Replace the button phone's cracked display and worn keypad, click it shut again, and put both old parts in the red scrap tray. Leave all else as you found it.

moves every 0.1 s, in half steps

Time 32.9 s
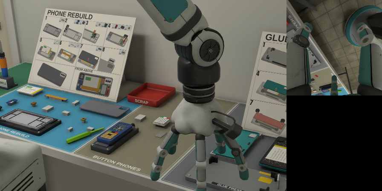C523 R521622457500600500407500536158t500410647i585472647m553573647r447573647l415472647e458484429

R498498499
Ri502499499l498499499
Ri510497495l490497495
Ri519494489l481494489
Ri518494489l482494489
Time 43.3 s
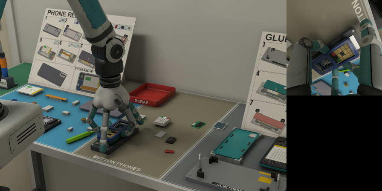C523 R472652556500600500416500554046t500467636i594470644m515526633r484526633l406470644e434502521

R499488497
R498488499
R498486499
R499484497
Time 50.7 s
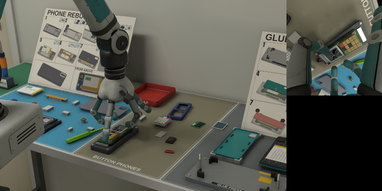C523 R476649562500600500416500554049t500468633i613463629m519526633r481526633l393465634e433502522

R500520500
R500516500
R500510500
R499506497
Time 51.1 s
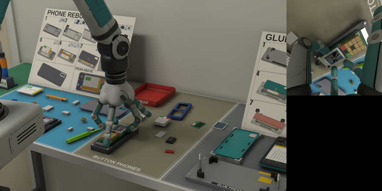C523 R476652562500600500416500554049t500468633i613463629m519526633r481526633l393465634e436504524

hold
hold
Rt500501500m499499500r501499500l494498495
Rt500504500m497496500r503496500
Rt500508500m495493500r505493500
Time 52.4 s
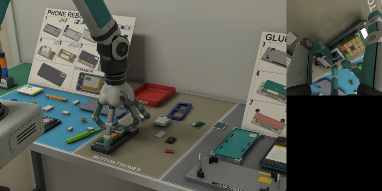C523 R475652562500600500416500554040t500471632i606465635m515523632r485523632l396466637e436504524

Ri494502504m493487492l506502504
Ri494502504
Rt500513492i494502504r506487492l503501502
R501496498i493502504m494487491l503501502
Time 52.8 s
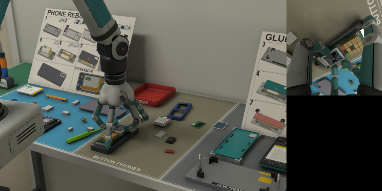C523 R475652562500600500416500554039t500471633i598468641m515522633r485522633l402468641e436504524

R501494498
R502490497
R502486497i497501501m495487491r506487491
R501484498
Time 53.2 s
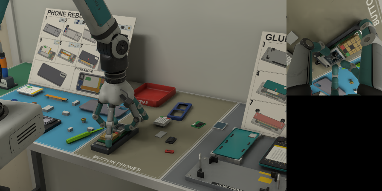C523 R476651562500600500416500554037t500471633i593470643m513522632r487522633l404469642e435503523

R501488498i497501501m499487493r502487493
R500486500i498501501m500489495r500488495
R498484499
R499482497t500515489m501489496r498489496
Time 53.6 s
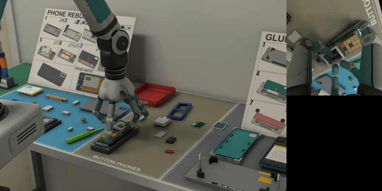C523 R476649562500600500416500554035t500469635i590471645m511520631r489520631l404469642e433502522

R499482497
Rm502488495r498488495
hold
Rt500516488m503488495r497488495
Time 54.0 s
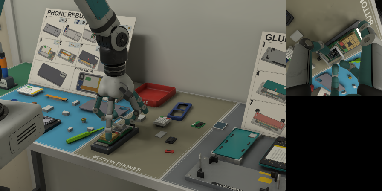C523 R476646562500600500416500554035t500469635i589471645m511519631r489519631l404469642e432501521

hold
R501494498t500515489m505490497r494490497
R505478503t500512491i499500500m507492499r493492499l501500500
R512462511t500510492m506494499r494494499
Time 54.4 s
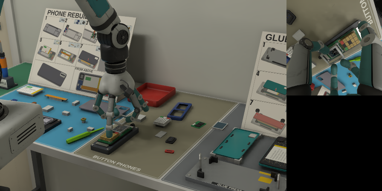C523 R477643563500600500416500554038t500468634i589471645m516519632r484519633l405469643e431500520

R534460531499496497500t500509493m503496499r497496499l501500500
R558468550498494496500t500508494m500497498r500497498l503501501
R573482563496492495500t500507496i501500500m500498499r500498499
R579494569497492493500t500506497i502500500l503501501
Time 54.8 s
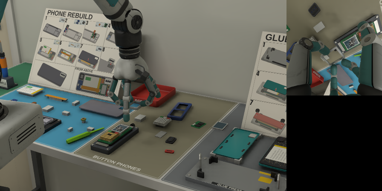C523 R489638574503600498413504550040t500469633i589471645m516521633r484521633l408470644e434503523

R580500570498492492500i504499499m500498499l501500500
R580498570498490492500t500504498i504499498l498499499
R580498570498490492500i505498497r500498499l495499498
R579500572498490492500i505498497l494498497
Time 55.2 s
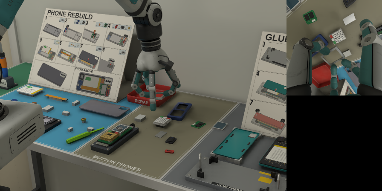C523 R507638590509600496410509543040t500470633i594470643m516521633r484521633l406469643e443512533

R578506571498492492500i505498497l495499497
R574516565500492493500i504499497l496499498
R558538550501494496500i503499498l497499498
R539558532501496496500i503499498
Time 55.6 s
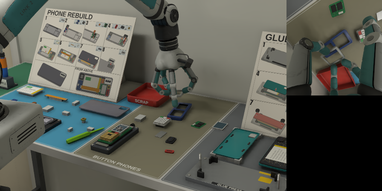C523 R521644603512599496409513539040t500470633i598468640m516521633r484521633l401468640e451526543

R519556515l499499499
R504542505l498499499
R498520499t500503499i501500499
hold
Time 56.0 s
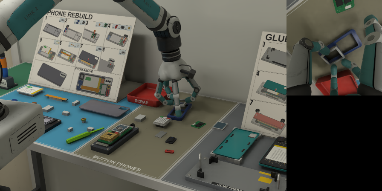C523 R523652604513599496409514538040t500470633i600468639m516521633r484521633l399467639e455533546

hold
hold
R504502498506500512500t500503498i501499500m499498499l499500499
R508506496510500524500
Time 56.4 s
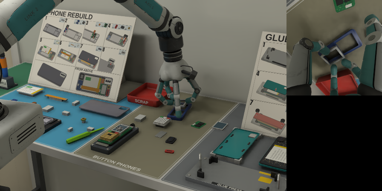C523 R523652604508600499408508538040t500470633i601467638m516521633r484521633l399467638e455534545

R508510496510500521500
R504508498506500512500
R499506497
hold
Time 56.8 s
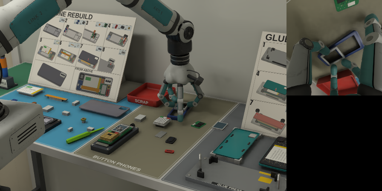C523 R524654604500600502408499538040t500470633i601467638m516521633r484521633l398467638e459537544

R498500499
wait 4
Rt500501499m500499499r501499499
Rt500501500m500499500r500499500
Rt500499501m500501500r500501500
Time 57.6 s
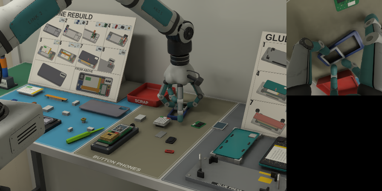C523 R524655604500600502408499539040t500469633i601467638m516521633r484521633l398467638e459538544

Rm501501500r499501500
Rt500499501m501502500r499502500
Rt500497503i501500499m502503500r498503500l499500499
Ri506498495m503505501r497505501l494498496
Rt500498501i509497493m502504500r498504500l492497494
Rt500500499i509497493l492497494
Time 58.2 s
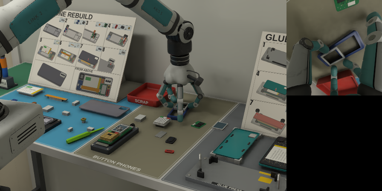C523 R524655604500600502408499539049t500466636i606465635m519525634r481525634l392465634e459538544

Rt500501498i506498495
Rt500501498i503499497l497499497
hold
Rl497499497
Ri501500499
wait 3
R497498498
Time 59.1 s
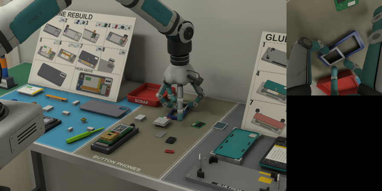C523 R524655604500600502408499539049t500467633i613463629m519526633r481526633l389464631e459538544

hold
R498496499
hold
hold
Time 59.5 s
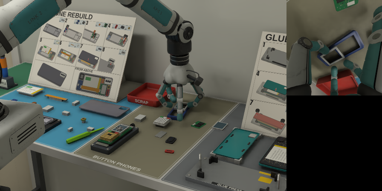C523 R523654604500600502408499539049t500467633i613463629m519526633r481526633l389464631e459537544

R498478499
R497456498t500501499m499498499r501499499
R488434489t500501500m499499500l498500498
R476428479499502502500t500502499i497501503m499498499r501498499l501500500
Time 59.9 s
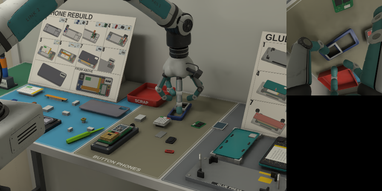C523 R523647603500600502408499539048t500468633i613463629m519525633r481526633l389464631e457532542

R456440462499504502500i501500500m499499500l498500498
R435462446500506500500i499500501m499498499r501498499l498499498
R425482436500508500500t500499500i501500499m500499500r501500500l496499496
R423494432497508501500t500499501m500499500r501500500
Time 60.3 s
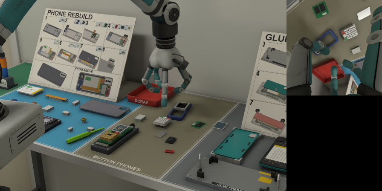C523 R513638595500600502409499542045t500469632i612464630m518524632r482524632l391465633e448517534

R423500432497508501500t500501500i497501503m499499500r501499500l499500499
R422498434499508502500i495502505m499499499l500499500
R423498432499508502500t500500499i501500499m500501500r500500501l496498496
R423498432497510501500t500501500l496499497
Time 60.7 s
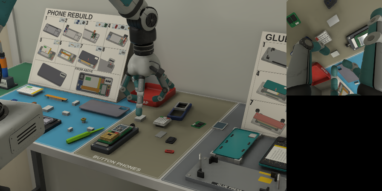C523 R496638580500600502412499547043t500470632i610465632m517523632r483524632l392465634e439506526

R423502432497508501500r499501500l496499496
R425506436499506502500i504498496l497499497
R437524447499506502500
R453540458
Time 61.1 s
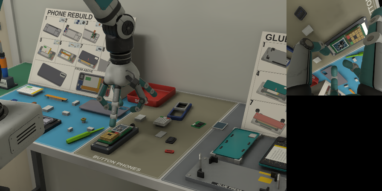C523 R479640565500600501415500553044t500470633i611464631m518524632r482525632l388463630e431500519

R474542477500502500500t500499500i502499498
R490532490500502500500i501500499
R499518497
hold
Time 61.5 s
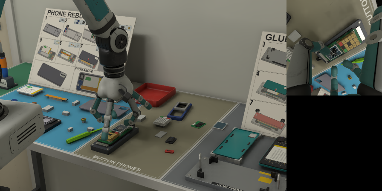C523 R475647562500600500416500554045t500470633i613463629m518524632r482525632l388463630e433501521

hold
hold
hold
R498508499
R498516499
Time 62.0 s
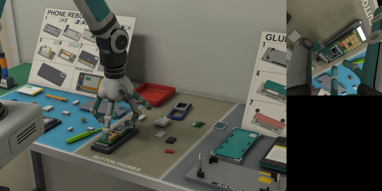C523 R475648562500600500416500554045t500469633i613463629m518524632r482525632l388463630e433502522

R501518498
R501514498
R499510497
R498506499
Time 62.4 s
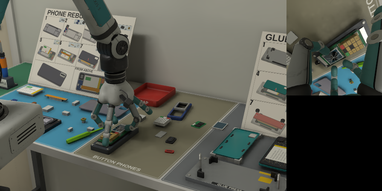C523 R475652562500600500416500554045t500469633i613463629m518524632r482525632l388463630e435503524

hold
hold
Rm499499500r501499500
Rt500503500m497496500r503496500
Rt500507500m495493500r505493500
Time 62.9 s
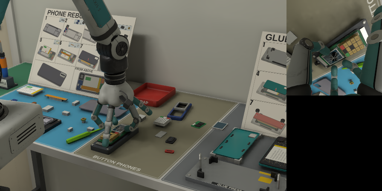C523 R475652562500600500416500554041t500471633i613463629m516522632r484523632l388463630e435503524

Rt500510500m494492500r506491500
Rt500511500m494492500r506492500
R499500497t500501498i499500501m500500499r500500499
Rt500502496i495502504m501498496r499498496l505502504
